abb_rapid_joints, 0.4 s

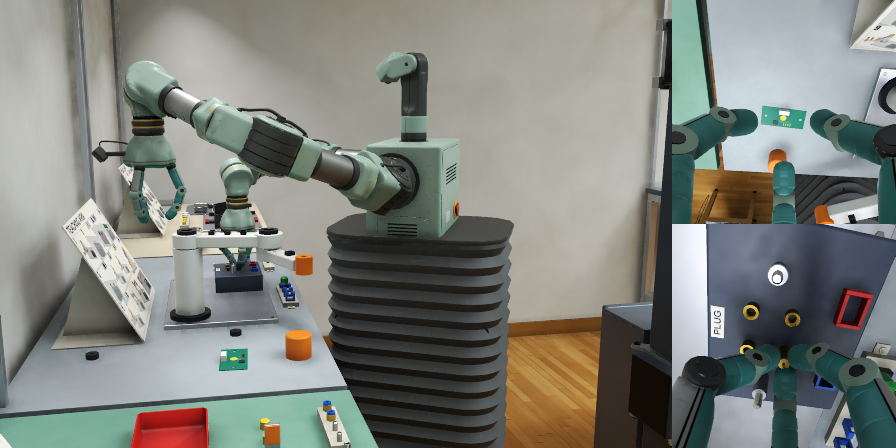R joints 92 16 -97 90 -119 100 33, 514 -32 69, 1 0 -100, -99 -16 -1, 7, tips 0 -12 147, 10 6 147, -9 6 147. L joints 138 69 -117 83 -132 142 -70, 419 520 297, 0 0 -100, 89 -45 0, 45, tips 0 30 147, 26 -15 146, -26 -15 146. Torso joints 334. Base. Camera -338 1688 522, 31 -93 -18, -95 -31 -1
T_ROB_R: MoveAbsJ [92.3,16.3,-96.8,89.6,-119.3,100.4,33.0], vmax, fine, tool0;
T_ROB_R: g_MoveTo 6.9;
T_ROB_R: Set_thumb [0.0,-11.8,146.8];
T_ROB_R: Set_index [9.9,6.2,147.1];
T_ROB_R: Set_middle [-9.0,6.1,146.9];
T_ROB_L: MoveAbsJ [137.9,69.0,-116.6,83.5,-131.7,142.2,-69.6], vmax, fine, tool0;
T_ROB_L: g_MoveTo 44.8;
T_ROB_L: Set_thumb [0.0,30.4,146.6];
T_ROB_L: Set_index [26.4,-15.2,146.3];
T_ROB_L: Set_middle [-26.3,-15.2,146.3];
Set_torso [333.6];
Set_base [0.0,0.0,0.0];

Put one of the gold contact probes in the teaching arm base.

T_ROB_R: g_MoveTo 15.3;
T_ROB_R: Set_thumb [0.0,-15.3,146.2];
T_ROB_R: Set_index [13.8,8.3,146.5];
T_ROB_R: Set_middle [-12.8,8.7,146.3];
T_ROB_L: g_MoveTo 45.3;
T_ROB_L: Set_thumb [0.0,30.6,146.7];
T_ROB_L: Set_index [26.7,-15.3,146.4];
T_ROB_L: Set_middle [-26.7,-15.3,146.4];
Set_base [-0.1,0.0,0.0];
